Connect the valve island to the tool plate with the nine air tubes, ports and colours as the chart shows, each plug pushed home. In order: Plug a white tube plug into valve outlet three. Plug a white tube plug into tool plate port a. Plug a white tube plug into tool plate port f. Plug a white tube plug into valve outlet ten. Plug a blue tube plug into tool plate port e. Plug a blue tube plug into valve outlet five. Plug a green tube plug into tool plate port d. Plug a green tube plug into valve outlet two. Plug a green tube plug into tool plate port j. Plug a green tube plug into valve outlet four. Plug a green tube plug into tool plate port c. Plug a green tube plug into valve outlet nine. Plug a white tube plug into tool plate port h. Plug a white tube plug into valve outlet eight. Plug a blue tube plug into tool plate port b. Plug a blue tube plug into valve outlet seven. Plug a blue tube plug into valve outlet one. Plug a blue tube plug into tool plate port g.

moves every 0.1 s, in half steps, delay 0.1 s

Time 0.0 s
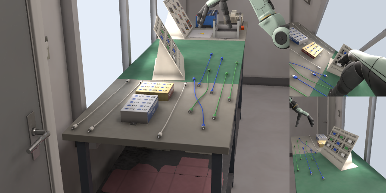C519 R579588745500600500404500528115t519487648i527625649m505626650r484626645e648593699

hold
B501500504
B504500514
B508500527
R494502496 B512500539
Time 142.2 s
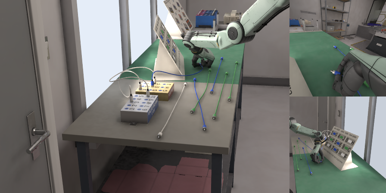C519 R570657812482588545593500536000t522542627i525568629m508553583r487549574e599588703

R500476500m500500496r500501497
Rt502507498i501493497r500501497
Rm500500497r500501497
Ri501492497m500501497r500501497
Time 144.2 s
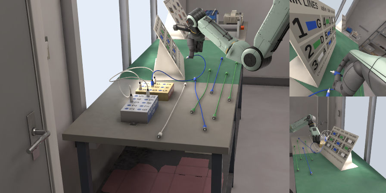C519 R552630761495600503516498599000t522542628i524567631m508554576r486552567e610609674

R437444437498442477500
R431442442502442477500
R425440449504444476500
R420434456505444478500
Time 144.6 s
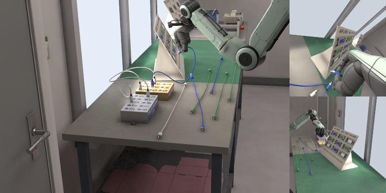C519 R538618747512599506472498596000t522542628i524567631m508554576r486552567e603607672

R415432465506442480500
R408432472509442482500t504515493i503485491
R404432479513442485500t504516492i503484490
R404434479516442486500
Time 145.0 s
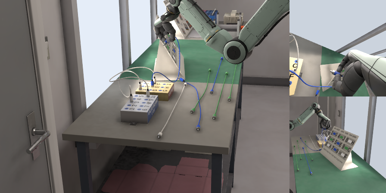C519 R519603740522595521433499575000t523542628i526567631m508554576r486552567e590600673

R407438475516442488500i502483489
R408448468517442490500
R412458462518442492500
R415470456520442495500t504516492i503484490
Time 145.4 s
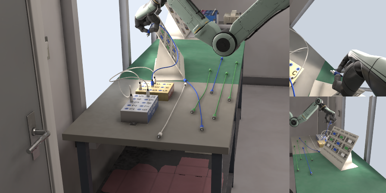C519 R498590735518589543407500538000t523542628i525567631m508554576r486552567e579592673

R418482448522442499500
R424500436522442501500
R430516427521442501500
R441532417520442504500
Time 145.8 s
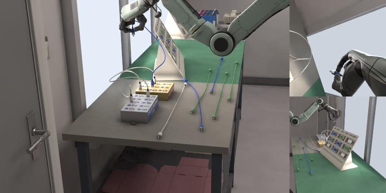C519 R480587722497580561400501494000t523542628i527567631m508554576r486552567e575590669

R452546412520442506500
R468552413519442509500i501483489
R485550416518442511500
R504548423518442514500
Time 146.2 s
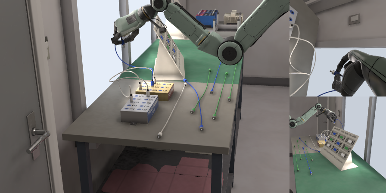C519 R469596703465568564413501452000t523542628i526567631m508554576r486552567e581598662

R518546430516442515500
R528544436512442516500t504516492i503484490
R536542441510444517500
R543540447510446517500
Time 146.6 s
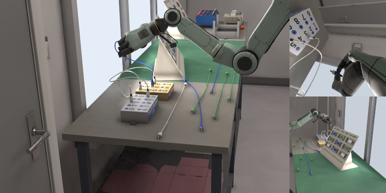C519 R472605687433555549442501419000t524542628i526567631m508554576r486552567e596607658

R548538451508448518500
R544548462505456515500
R533570476501470511500
R516582488498484505500
